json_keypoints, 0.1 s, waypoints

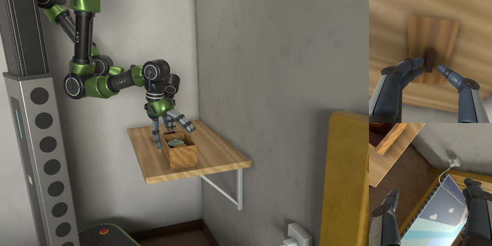R 202 -484 171, 22 -46 -86, 36 -79 50, 126, tips 0 -75 146, 12 74 147, -12 74 147. L 479 -80 68, 0 0 -100, 24 97 0, 27, tips 0 23 145, 12 -22 146, -12 -22 146. Base. Camera -424 -1310 515, 61 74 -27, 76 -64 -5
{"right": {"points": [176.5, -429.7, 275.0, 176.0, -427.0, 134.5, 228.7, -541.7, 208.1], "thumb": [0.0, -74.9, 145.6], "index": [11.5, 73.7, 146.7], "middle": [-11.5, 73.7, 146.7]}, "left": {"points": [478.5, -80.4, 187.7, 484.3, -57.2, 67.7, 473.1, -103.2, 67.6], "thumb": [0.0, 22.6, 145.2], "index": [11.5, -21.9, 146.4], "middle": [-11.5, -21.8, 146.3]}, "base": [0.0, 0.0, 0.000]}

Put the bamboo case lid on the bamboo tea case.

{"right": {"points": [176.2, -429.7, 274.5, 175.6, -427.2, 134.0, 229.3, -541.3, 207.7], "index": [11.5, 73.6, 146.8], "middle": [-11.5, 73.6, 146.8]}, "left": {"points": [480.5, -81.1, 165.9, 486.2, -58.1, 45.9, 475.0, -104.5, 45.9], "thumb": [0.0, 22.8, 145.2], "index": [11.5, -21.8, 146.5], "middle": [-11.5, -22.1, 146.0]}, "base": [-0.2, -0.5, 0.000]}
